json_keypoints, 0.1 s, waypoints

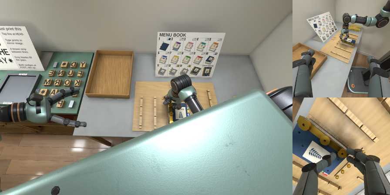R 345 -284 84, 0 0 -100, 95 32 0, 25, tips 0 -21 145, 12 21 146, -12 21 147. L 381 144 355, 0 -87 -50, -100 0 0, 126, tips 0 75 145, 12 -74 147, -12 -74 147. Base. Camera 110 -23 816, 41 -16 -90, -37 -93 0
{"right": {"points": [344.5, -283.5, 204.1, 323.3, -290.9, 84.1, 365.9, -276.7, 84.1], "thumb": [0.0, -21.3, 145.4], "index": [11.5, 20.5, 146.3], "middle": [-11.5, 20.8, 146.7]}, "left": {"points": [380.7, 248.2, 414.9, 307.7, 144.2, 355.1, 453.8, 144.1, 355.2], "thumb": [0.0, 75.1, 145.5], "index": [11.5, -74.1, 146.5], "middle": [-11.5, -74.1, 146.5]}, "base": [0.0, 0.0, 0.000]}

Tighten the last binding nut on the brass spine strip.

{"right": {"points": [346.0, -284.7, 203.5, 334.8, -304.2, 83.5, 357.6, -265.5, 83.4], "thumb": [0.0, -20.9, 145.2], "index": [11.5, 20.1, 146.4], "middle": [-11.5, 20.9, 146.7]}, "left": {"points": [380.7, 248.5, 415.3, 307.6, 144.7, 355.1, 453.7, 144.7, 355.1], "thumb": [0.0, 75.2, 145.4]}, "base": [0.0, 0.2, 0.001]}
